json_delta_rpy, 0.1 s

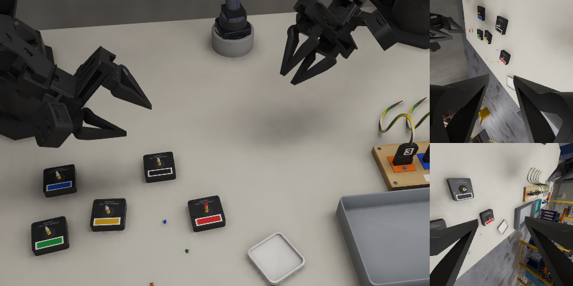R 360 -294 179, 18 73 -66, 10 66 75, 66. L 352 -24 191, 33 -71 -62, -7 64 -76, 34. Camera 890 -331 691, -64 21 -74, 31 95 0

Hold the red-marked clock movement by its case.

{"right": {"position": {"x": 10.9, "y": 3.0, "z": -11.1}, "rotation": {"roll": -2.3, "pitch": -6.3, "yaw": 7.4}}, "left": {"position": {"x": 2.5, "y": -8.3, "z": -3.6}, "rotation": {"roll": 3.7, "pitch": -5.6, "yaw": -6.0}, "grip": 0.46}}
